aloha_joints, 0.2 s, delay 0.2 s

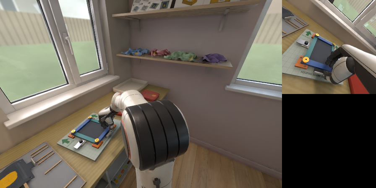R joints 22 0 119 26 40 -70, 572 -112 875, 0 0 -100, 98 20 0, 30, tips 21 41 177, 34 92 178, 8 92 177, -14 57 93, -30 56 84. Torso joints 359. Base. Camera 8 94 1452, 64 -59 -49, -68 -73 0
[0.392, -0.002, 2.084, 0.462, 0.691, -1.222, 0.22, 0.021, 0.041, 0.177, 0.034, 0.092, 0.178, 0.008, 0.092, 0.177, -0.014, 0.057, 0.093, -0.030, 0.056, 0.084, 0.359, 0.000, 0.000, 0.000]

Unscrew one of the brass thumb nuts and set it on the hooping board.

[0.437, 0.120, 1.937, 0.447, 0.744, -1.263, 0.22, 0.021, 0.041, 0.177, 0.034, 0.091, 0.178, 0.008, 0.092, 0.177, -0.014, 0.057, 0.093, -0.030, 0.056, 0.085, 0.359, 0.000, 0.000, 0.000]
